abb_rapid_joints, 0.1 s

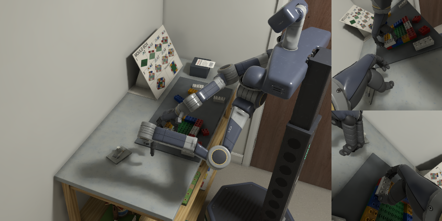R joints -39 65 -69 46 21 -78 74, 444 270 59, 2 -6 -100, 98 19 1, 58, tips 15 9 124, 23 82 125, 7 82 125, -10 43 56, -22 42 51. L joints 85 57 -69 74 88 -91 -78, 411 441 80, 0 0 -100, -50 87 0, 39, tips 15 -20 125, 23 -74 125, 7 -74 125, -10 -40 66, -21 -39 60. Torso joints 603. Base. Camera -300 1441 1269, 43 -66 -62, -83 -56 3
T_ROB_R: MoveAbsJ [-38.6,65.4,-69.4,46.5,21.4,-78.3,74.4], vmax, fine, tool0;
T_ROB_R: g_MoveTo 57.6;
T_ROB_R: Set_thumb [15.0,9.0,124.3];
T_ROB_R: Set_index [23.5,81.7,125.1];
T_ROB_R: Set_middle [6.5,81.7,124.8];
T_ROB_R: Set_ring [-10.0,43.4,55.7];
T_ROB_R: Set_little [-21.9,41.8,50.7];
T_ROB_L: MoveAbsJ [84.9,56.8,-68.7,74.0,88.3,-90.6,-77.6], vmax, fine, tool0;
T_ROB_L: g_MoveTo 39.3;
T_ROB_L: Set_thumb [15.2,-19.6,124.8];
T_ROB_L: Set_index [23.4,-73.6,125.3];
T_ROB_L: Set_middle [6.8,-74.2,125.1];
T_ROB_L: Set_ring [-9.8,-40.1,65.8];
T_ROB_L: Set_little [-21.3,-39.2,59.8];
Set_torso [603.2];
Set_base [0.0,0.0,0.0];

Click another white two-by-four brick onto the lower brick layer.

T_ROB_R: MoveAbsJ [-38.8,65.4,-69.4,45.9,21.3,-77.9,74.3], vmax, fine, tool0;
T_ROB_R: g_MoveTo 42.7;
T_ROB_R: Set_thumb [16.9,34.9,120.3];
T_ROB_R: Set_index [22.5,71.5,124.2];
T_ROB_R: Set_middle [6.3,70.5,122.8];
T_ROB_R: Set_ring [-10.1,43.6,55.6];
T_ROB_R: Set_little [-21.3,41.4,51.0];
T_ROB_L: MoveAbsJ [84.8,56.9,-68.6,73.7,88.3,-90.6,-77.6], vmax, fine, tool0;
T_ROB_L: g_MoveTo 39.0;
T_ROB_L: Set_thumb [15.4,-19.6,124.8];
T_ROB_L: Set_middle [6.8,-74.2,125.0];
T_ROB_L: Set_ring [-9.9,-40.3,65.8];
T_ROB_L: Set_little [-20.8,-39.2,59.6];
Set_base [0.1,0.1,0.0];
